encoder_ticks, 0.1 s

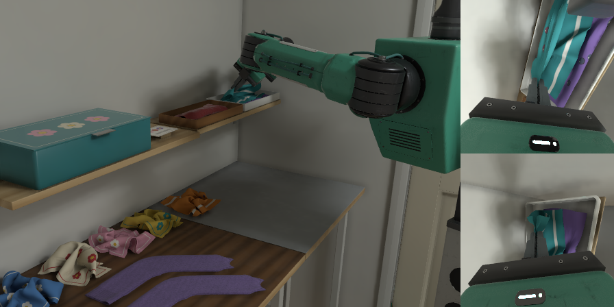R joints 66 6 -24 58 15 -76 -98, 911 -174 381, 69 2 -72, -64 -43 -64, 3. L joints 97 0 -100 52 62 -68 -6, 859 -26 381, 66 12 -74, -67 -35 -66, 2. Torso joints 739. Base. Camera -526 1200 689, 72 -63 -30, -65 -76 3
2801,2112,1772,2705,2222,1184,934,3,3147,2043,907,2638,2750,1276,1979,2,739,0,0,2048

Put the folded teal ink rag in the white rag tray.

2787,2120,1771,2728,2225,1163,934,1,3144,2047,911,2657,2754,1264,1987,0,739,0,0,2048
